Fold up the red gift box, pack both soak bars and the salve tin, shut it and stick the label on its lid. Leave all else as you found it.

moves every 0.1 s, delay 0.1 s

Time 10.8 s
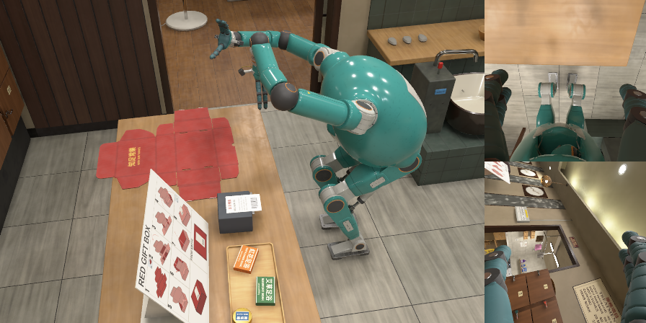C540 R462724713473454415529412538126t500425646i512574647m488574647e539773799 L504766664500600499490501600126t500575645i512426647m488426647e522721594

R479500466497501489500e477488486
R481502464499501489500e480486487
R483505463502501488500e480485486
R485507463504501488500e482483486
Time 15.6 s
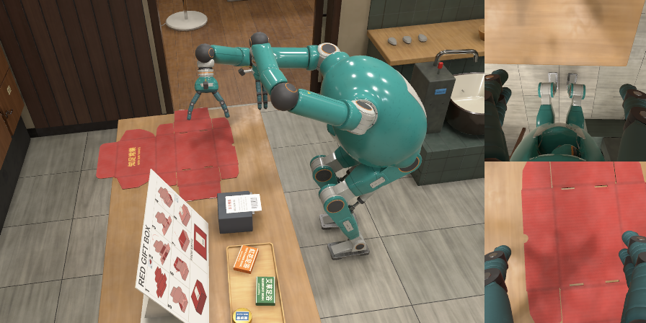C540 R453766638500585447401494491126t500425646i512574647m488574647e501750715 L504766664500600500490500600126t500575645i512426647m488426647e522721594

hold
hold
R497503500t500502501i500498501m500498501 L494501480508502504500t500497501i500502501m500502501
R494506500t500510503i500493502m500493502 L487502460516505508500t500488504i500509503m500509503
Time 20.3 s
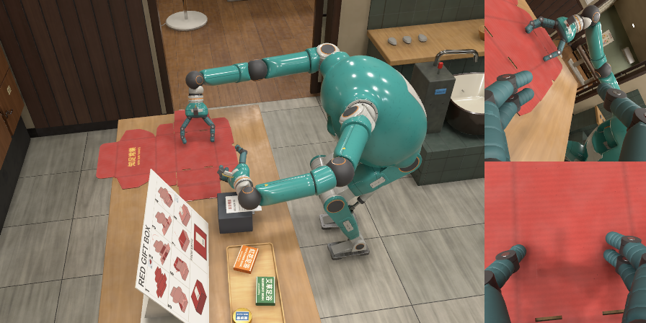C540 R440794636500584446401494491094t500444646i512555647m488555647e502760706 L475771573474514596554420526076t500547646i512454647m488454647e562756537

R510506507 L500501505
R518507512 L502502510
R523507516501501499500 L503502513
R528507519t500496499m500495500 L504502516e505494499
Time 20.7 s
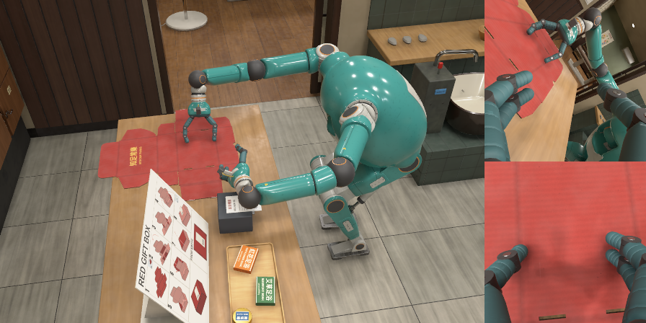C540 R444794638499584446401493490093t500446646i512555647m488557647e500765715 L476771575474514596554420526076t500547646i512454647m488454647e563756536

R533507521 L504503519500501499500e504493500
R535507523t500494499m500495500e503518542 L504503521
R535507523t500494499e505515539 L504504520500500500500
R534507522t500493499m500496500e507513536 L505503519
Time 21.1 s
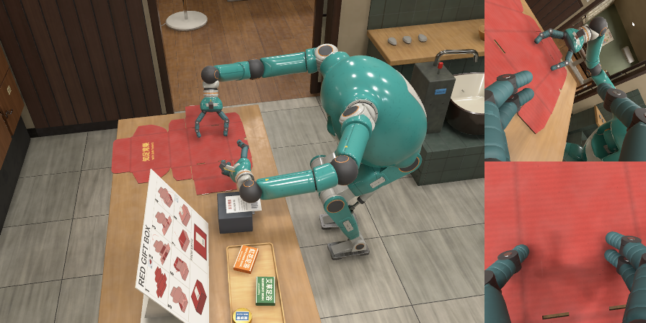C540 R456794646499584446401493492091t500447646i512555647m488556647e500773732 L477773583475514596554420525076t500547646i512454647m488454647e565754536

R535507522t500492499m500496500 L505503520
R535507522 L504503521
R534506523t500492499 L504503521
R534506522501500498500t500492499 L505503520
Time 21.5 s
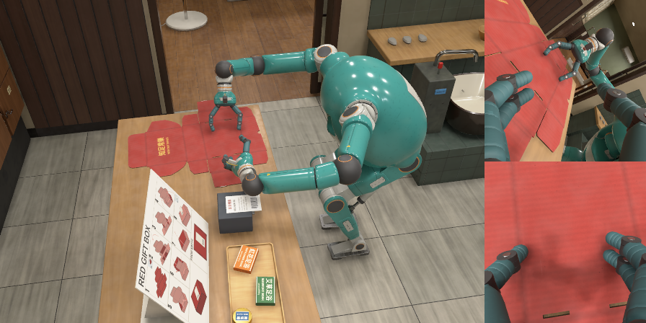C540 R470794656499584446401493492091t500446645i512555647m488554646e502777747 L479774591475514596554420526076t500547646i512454647m488454647e567753535

R535506522t500491499m500499501 L505503520
R535506522 L504504520
R535506522 L504504519
R535506522501500498500m500500501 L504503517
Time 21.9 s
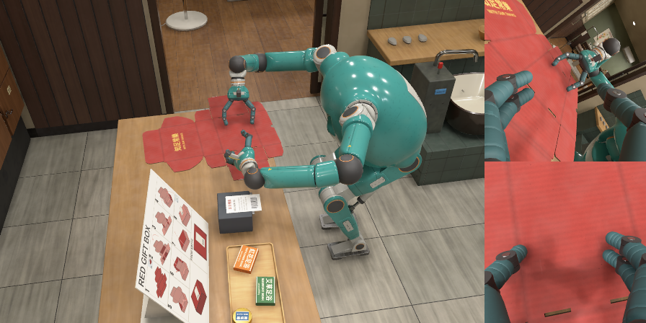C540 R483794665498584446401493492092t500445645i512555647m488553646e507780759 L481775600475514596554420526076t500547646i512454647m488454647e568752535

R534506522t500491499 L503502514
R531505520m500500501 L502501512
R526505516 L502501509
R515506510
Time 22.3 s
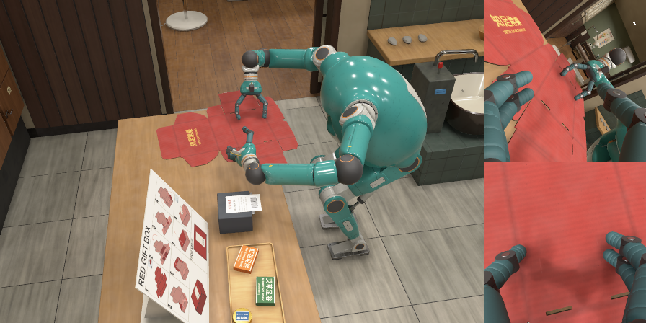C540 R497794674498584446401493492094t500444645i512555647m488554647e513781770 L482776607475514596554420526076t500547646i512454647m488454647e568753535

R506506504 L500501501
hold
hold
Rm500501500 L500500500
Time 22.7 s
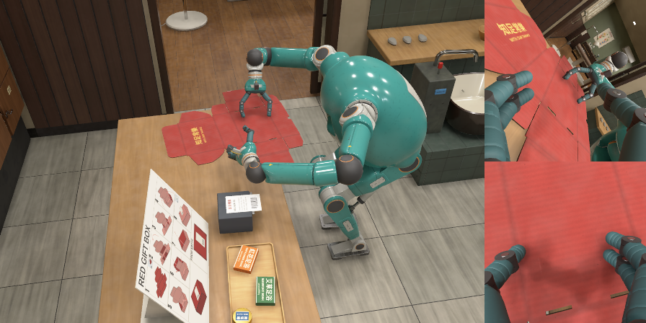C540 R500794677498584446401493492094t500443645i512555647m488554647e514780773 L482776608475514596554420526076t500547646i512454647m488454647e568753535

R503506500501502498500t500493500 L500500498
R505505500501507498500 L500500495
R507505499501510498500 L500500493
R508505499500511499500 L500500492
R506505499500510499500t500495499 L500500494
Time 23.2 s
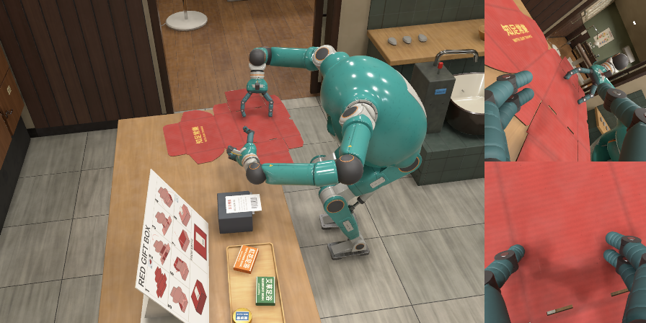C540 R501794677494584447400493500096t500442646i512555647m488555647e514780773 L483776606475514596554420526076t500547646i512454647m488454647e568752535

Rt500497499
R502505499t500498499 L500500499
Rt500499499
Rt500499499
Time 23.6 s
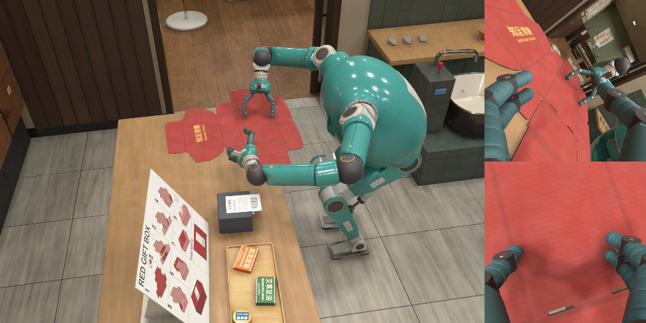C540 R503794677490584447401493508098t500440645i512555647m488555647e515780774 L483776605475514596554420526076t500547646i512454647m488454647e569752535

R499505500501504498500t500500499
R498505500501509499500t500501500 L501501500
R497505501500510499500
R497504502500507498500t500504501
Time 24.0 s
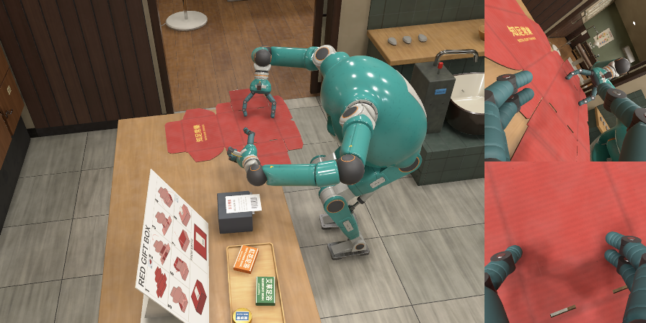C540 R503794676487584448401493513099t500439644i512555647m488556646e514779773 L483776604475514596554420526076t500547646i512454647m488454647e569752535

Rm500498500
Rt500505501 L500500500
Rt500506502m500497501
R498504501t500507502 L499500500
R496504501t500508502m500496501 L496500501 B497499501
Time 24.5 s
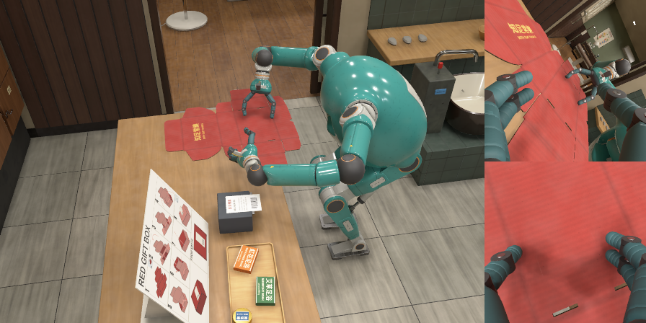C540 R502794676485584448402494518099t500439645i512555647m488557646e514779773 L483776604475514596554420526076t500547646i512454647m488454647e569752535

R492505501t500506501i500499500m500497501 L492500501 B494499502
R490505501t500509501i500495501m500495501 L489500501 B491499503
R488505501501502499500m500494501 L486500501 B489498504
R486505501 L484500502500501500500 B487498505
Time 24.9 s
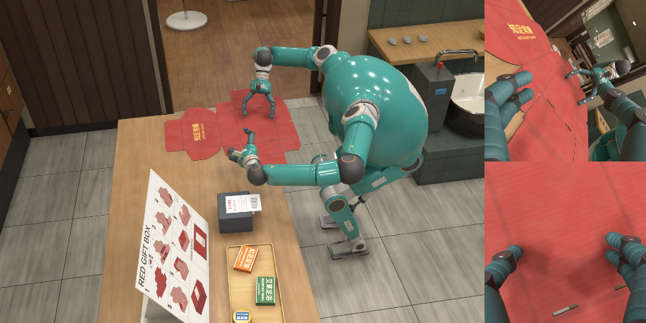C540 R502794677485584448402494518099t500440645i512554647m488557646e516779773 L483776604475514596554420526076t500547646i512454647m488454647e570754536

R485505502i500498500 L484500503 B486498506
R485505502 L484500502500501500500 B486498506
R486505501500501499500m500494501 L484500501 B487498505
R487505501500502499500 L486500501500501500500 B489498504
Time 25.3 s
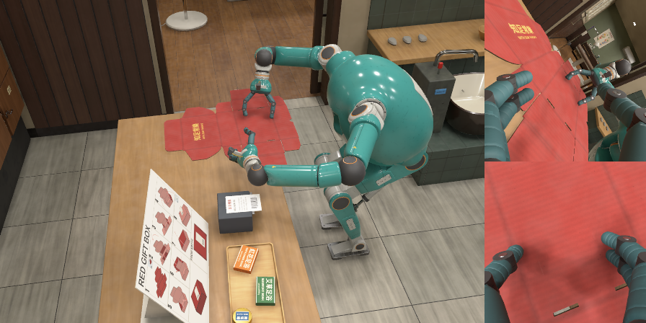C540 R502794676486585449402494517096t500441645i512550647m488557646e519779773 L483776604474514596554420526076t500547646i512454647m488454647e571757538

R489505501 L489501501e489500505 B491498503
R492505501t500506501i500501500m500495501 L492501501e494499503 B494499502
Rt500504501i500502500m500496501e501499502
Ri500503500
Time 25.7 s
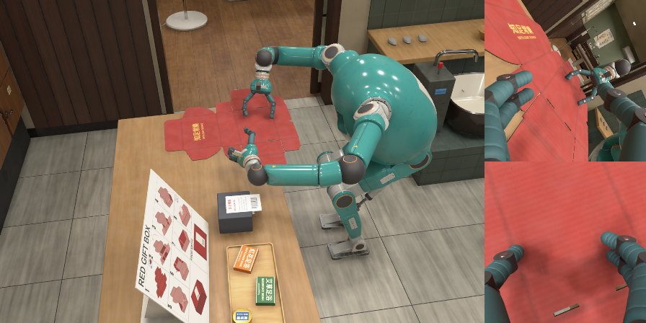C540 R502794676485584448402494518096t500441645i512550647m488558646e522779772 L483776604474514596554420526076t500547646i512454647m488454647e572758541

Rt500503500m500497500 L498501499
R498505500 L499502500
hold
hold
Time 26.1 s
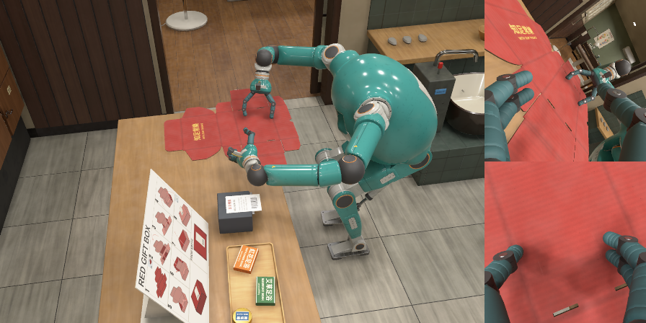C540 R502794676485584448402494518098t500440645i512552647m488557646e522778773 L483776604474514596554420526076t500547646i512454647m488454647e571758541

R501500500499500508500m500498501 L500507502
R503500500498500516500t500504501 L500514504
R504500500498500519500i500501500 L500517506
R503501501499500519500i500503499 L499516508
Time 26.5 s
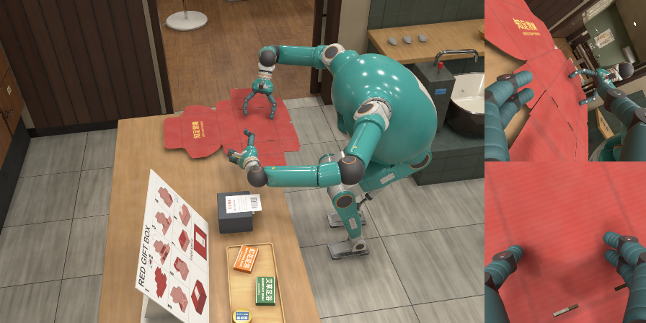C540 R503794676476581447403483518097t500440645i512552647m488556646e524779775 L483779605474514596554420526076t500547646i512454647m488454647e571759541

R502502500499500515500t500504500 L498515517
R500503500499500510500t500505500 L497511527
R499503500500501506500t500506500i500501500 L496506538
Rt500506501 L495502544e486503508
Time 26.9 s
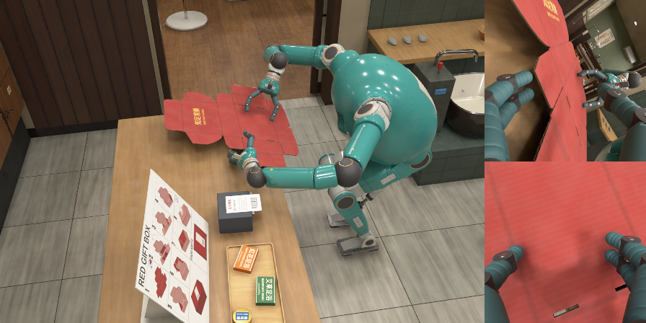C540 R504793676460573444409464518098t500441645i512555646m488556647e526780778 L482785612474513596554420526076t500547646i512454647m488454647e569762542

Rt500507501m500498500 L495496538e487498508
L496491528
Rt500508501 L498491523
R497503500500500499500 L499494521499500502500t500501500i500499500m500499500
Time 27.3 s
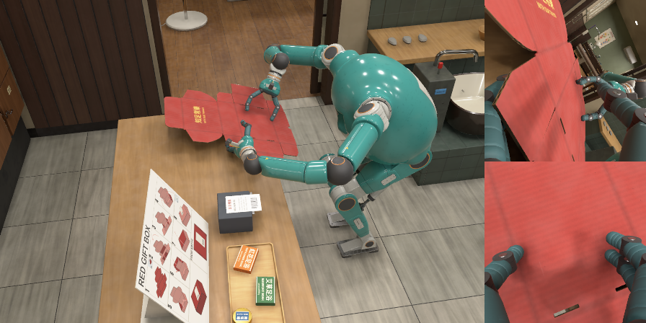C540 R504793676458572445409462519097t500442645i512555647m488556646e526780778 L480784628474514596554420526076t500547646i512454647m488454647e563763545

R496504501501500494500t500507501m500497500 L501501514495501508500
R495506501502501489500t500506501m500496501 L504507507492502513500t500502500i500499500m500498500
R494507500502501486500 L507509503491503516500
R494508500502500484500m500495501 L507510502491503517500t500502500i500502500m500498500
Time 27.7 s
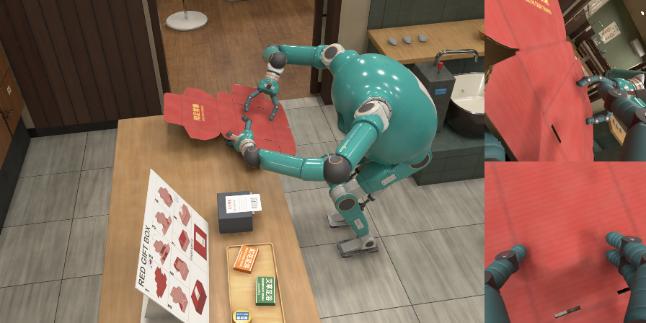C540 R504793676464576445407469518095t500444645i512555647m488557646e525779777 L480784634474517595562428530080t500548646i512449646m488453647e562762546

R495509500502500484500m500494502 L507510503491503517500i500506501
R495511500502501484500 L508508503491503517500t500503500i500507501m500497500
R495512500502501487500t500505501m500493502 L509506504490503517500i500510501m500497500
R496512501501501490500 L510503505490502517500t500505500i500510502m500495500
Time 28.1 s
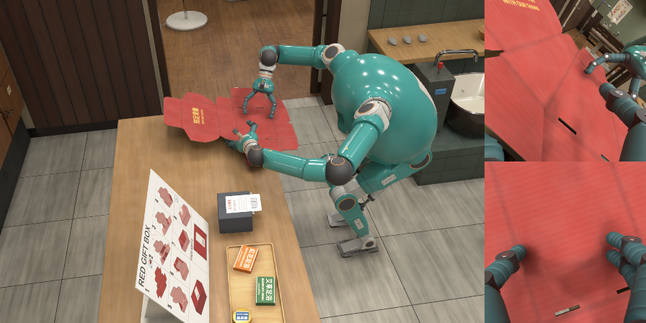C540 R503793676480583447402487517095t500444645i512555647m488557646e523778774 L483789635473524593578449536087t500550646i512440646m488451647e563763545

Rm500493502 L512501506490500517500i500513502e510488494
Rm500493502 L512500507490498517500t500506500i500512503m500494500
R499512500 L511500508491495517500t500504500i500515503
Rm500493502 L509501509493492516500t500505500i500515503m500495500
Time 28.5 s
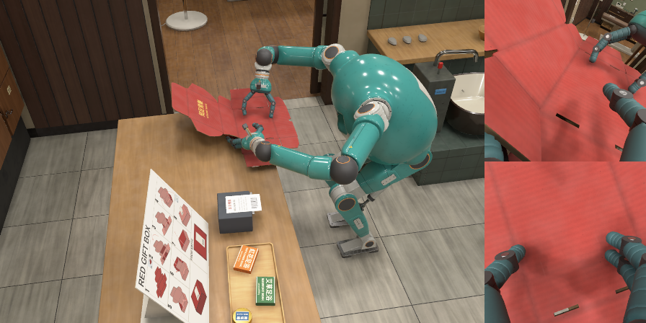C540 R502793676485584448402493516096t500443646i512555647m488556646e522778773 L487790636465531588587475543097t500555646i512436645m488446647e567759543

Rt500507501 L508502509494491516500i500517503
L508503510494491516500t500503500m500497500
Rm500492502 L510503509493492516500i500517503
L511503509492494516500t500502500m500498500
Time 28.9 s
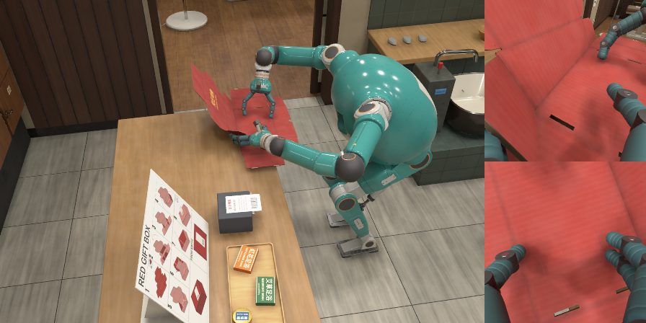C540 R502793676485584448402493516095t500443646i512555647m488556646e522778773 L489792639446530579583499556104t500560646i512436645m488442647e571755541

L510505508492495515500m500498500
Rm500491502 L508508506492496513500i500517503
L507511504494497508500
Rm500491501 L505513503
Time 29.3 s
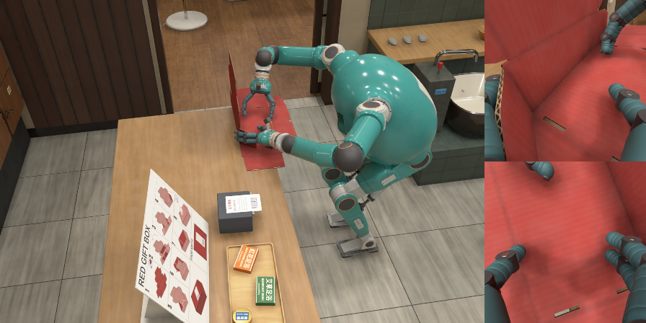C540 R502794676486584448402494516095t500443646i512555647m488556647e522779773 L492793641434526570575522563104t500562646i512441647m488440647e569747544

Rt500507500 L505512503
Li500513502
hold
Rt500508501m500490501
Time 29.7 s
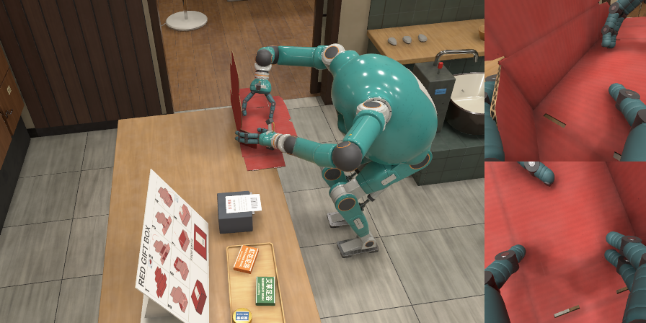C540 R502794676486584448402493516096t500443645i512555647m488556647e522779773 L493795640432526569573527563105t500562646i512440647m488439647e568747544

R498506501
R498494505499501497500 Li500513503
R496482514496499497500t500507501i500501500m500491501
R494481533488494497500t500501500m500499500 L503509502501500499500t500501499i500512502
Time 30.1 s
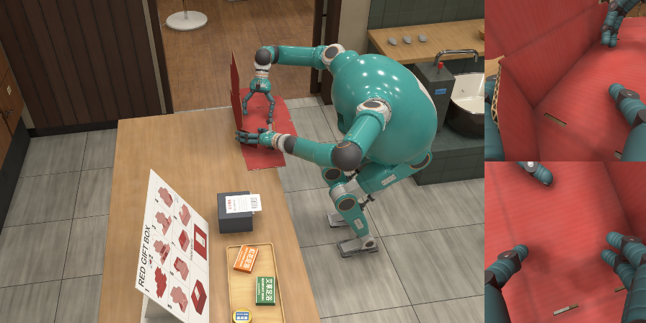C540 R502792678487584447401495516087t500449646i512555647m488549647e522778773 L493795641432526569574526563105t500562646i512441647m488439647e568747544

R493491552482489496500t500494499m500507499 Li500511502
R492497561479486496500t500493499i500501500m500508499 L502508502i500510501
R491498561478486497500t500494499i500502500m500507499 Li500509501
R490498560479486497500t500497500e532524517 Li500508501
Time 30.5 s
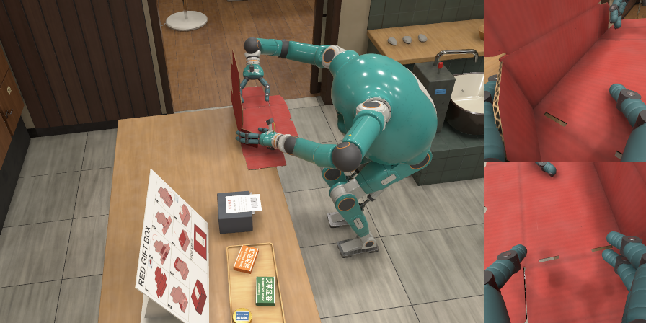C540 R498787699502568427400502500094t500444645i512556647m488554647e538781791 L493795641432525569574525563104t500562645i512442648m488439647e568747544

R487500557480486497500i500501500
R472506540484489498500 Li500507501
R459511519490492498500m500501500 Lt500500501i500506501
R467511492496494499500
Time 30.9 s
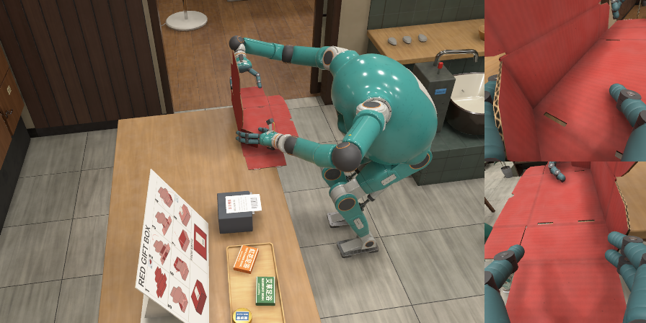C540 R488787719517546413402503483098t500442645i512557647m488556646e545790794 L493795641432525569574524563104t500562645i512442648m488439647e568747544

R485508473499497499500 Li500505500
R508504472500501500500
R525502480501504500500 Li500504500
R535501485501507500500
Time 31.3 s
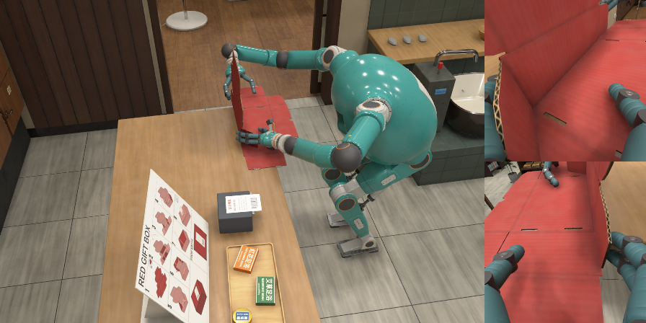C540 R486790711519543412402503481099t500442646i512557647m488557646e538793786 L493795641433525570574524563104t500561646i512442647m488439647e568747544

R537501483500508500500 Li500504501
R534501476500508500500 Li500503500
R526500468500507500500i500497500 Lt500501499
R516499461500508500500i500494501 Li500503500
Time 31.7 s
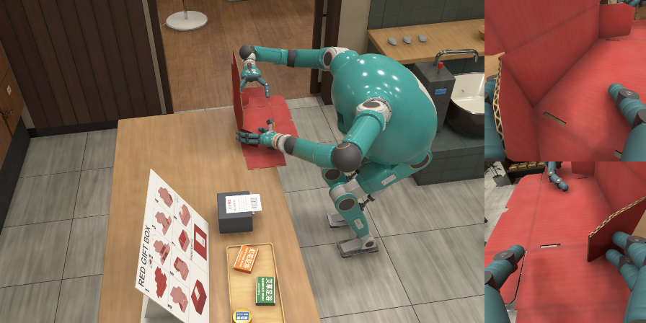C540 R500790703508544411400504493102t500442646i512563646m488557646e550796794 L494795642433525570575524562104t500561646i512441647m488439647e568748544

R507499458500510500500i500491501
R497499458500512500500i500493501 Li500502501
R489499461500513500500i500496501 Lt500501500
R484498468500512501500
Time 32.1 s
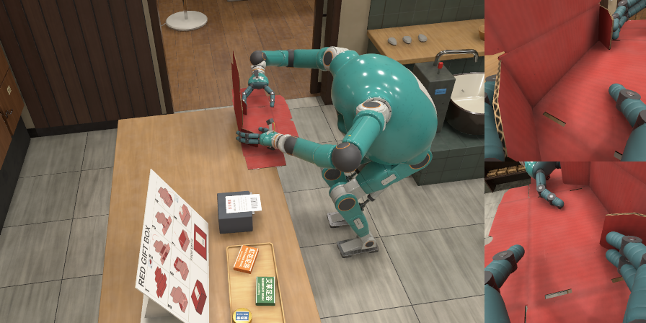C540 R502789685494544411400504509097t500442646i512555646m488557646e547796793 L494795642433525570574524563105t500561645i512440647m488439647e568748544

R485498479499509501500i500500501
R496500501499501500500i500502500
R508502522500493500500i500503500 Lt500501500
R516502537500488501500
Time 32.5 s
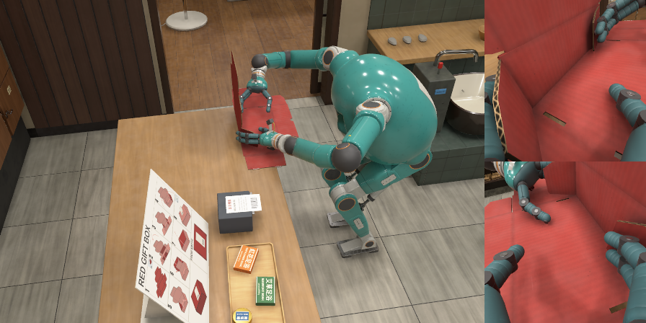C540 R499789680487544411401504516097t500442646i512554647m488557646e542795789 L494795642433525570574523563105t500562645i512440647m488439647e568748544

R518500544499486504500i500504499 Li500502500
R516494544497486514500 Lt500502501
R513488543494486525500
R511486541493487530500
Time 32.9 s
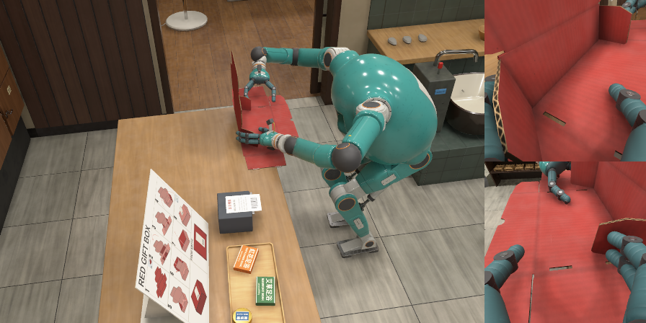C540 R506787699498540408401489497099t500442646i512557647m488557646e554796797 L494795642433525570574523563105t500562646i512439647m488439647e568748544

R511487539493487531500
R512490533494488531500
R513494527494490532500 Lt500502499
R514498521494491532500
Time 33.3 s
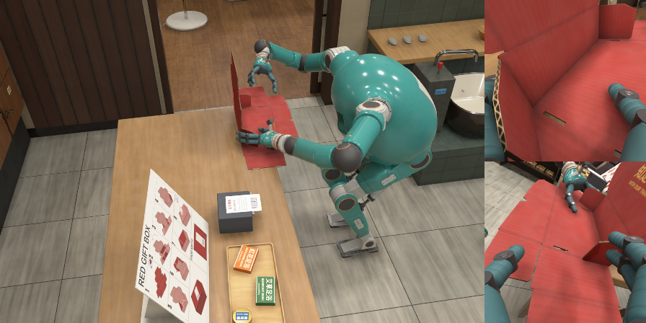C540 R510782714497529404418445485099t500442646i512558646m488557646e566806798 L494795642433525570575523562105t500561646i512439647m488439647e568748544

R515501518494492531500 Lt500503499
R514507514495493528500
R511514509496494524500
R506524499498496514500
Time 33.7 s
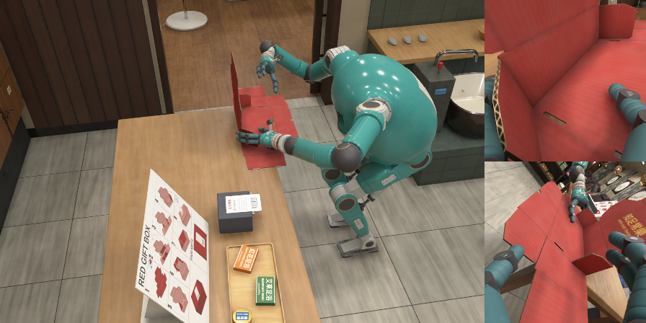C540 R516783722496519402451414485099t500442646i512558646m488557646e574818792 L494795642433525570574523563105t500562646i512439646m488439647e568748544

R502528489
R502519479
R502506474500500500500e499509488 Li500503501
R501500482e496505492
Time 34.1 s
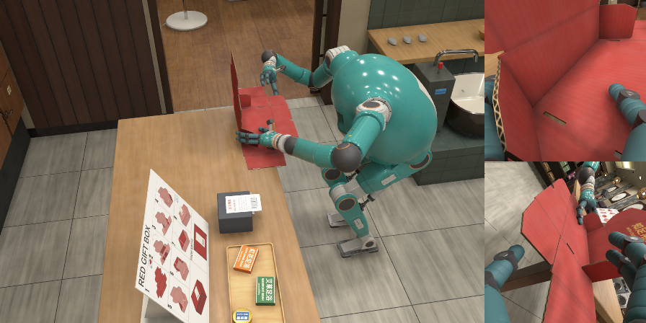C540 R518792716497517402459410485099t500442646i512558646m488557646e579826786 L494795642433525570574523563105t500562646i512439646m488439647e568748544

hold
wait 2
Li500503500
hold
hold
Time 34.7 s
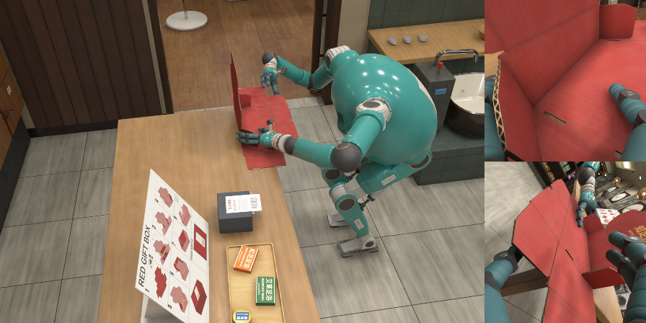C540 R518792713497517402459410485099t500442646i512558646m488557646e578827784 L494795642433525570574523563105t500562646i512439646m488439647e568748544

R499501500
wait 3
R504495501500501500500 L500508499
R507488501500501499500 L500509499
R504477499501502496500
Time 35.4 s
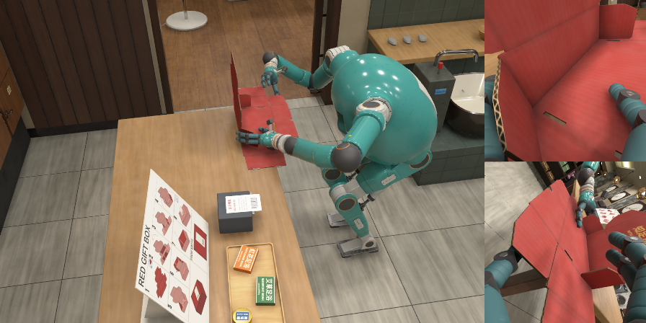C540 R519790713496517402458410486099t500442646i512558646m488557646e578827784 L494795642433525570574523563105t500562646i512439646m488439647e568748544

R497467494503502493500 Lt500503499
R494465484504502491500
R495470474506502491500
R496481466507502493500 Li500502501
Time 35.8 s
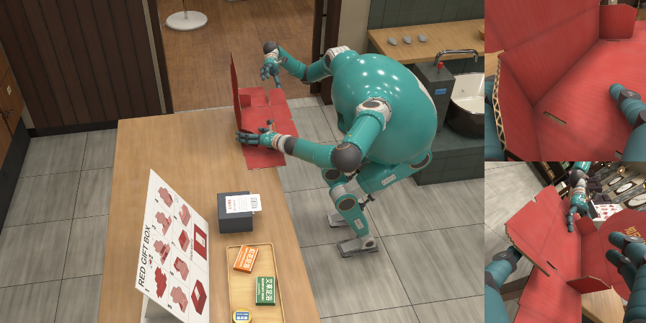C540 R519778708496523403449416482101t500440645i512558646m488557646e570819790 L494795642433525570574523563105t500562645i512439646m488439647e568748544

R498492461508502495500
R499503460510502496500t500502500
R500512462511501498500 Lt500503500
R500520467510500499500t500502500
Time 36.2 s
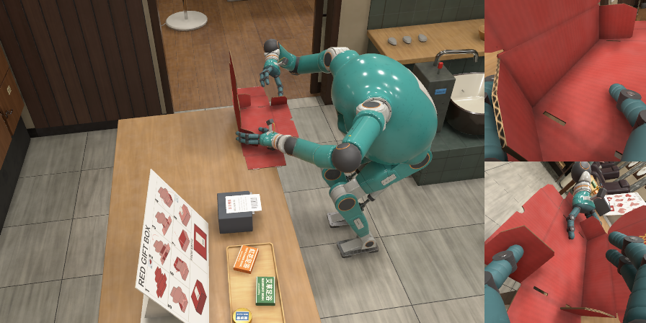C540 R519776692496537407443423472100t500441645i512558646m488557646e555806792 L494795642433525570574523563106t500562645i512438647m488439647e568748544

R499522476509500499500 Li500504501
R499509495503500500500
R499493513496501501500
R500482528491500501500 Li500504500
